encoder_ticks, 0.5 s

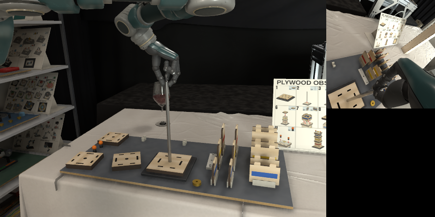R joints 84 66 -96 124 48 -97 114, 472 -288 329, 0 1 -100, 56 -83 -1, 0, tips 15 37 124, 22 46 124, 8 57 126, -10 43 56, -22 42 51. Torso joints 809. Base. Camera -344 -565 498, 90 32 -29, 32 -95 -5
3009,2804,959,3460,2598,940,3350,0,15,37,124,22,46,124,8,57,126,-10,43,56,-22,42,51,809,0,0,2048

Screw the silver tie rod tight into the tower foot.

3039,2853,922,3488,2575,1032,3240,5,15,34,124,22,50,125,8,60,127,-11,43,55,-22,42,51,809,0,0,2048
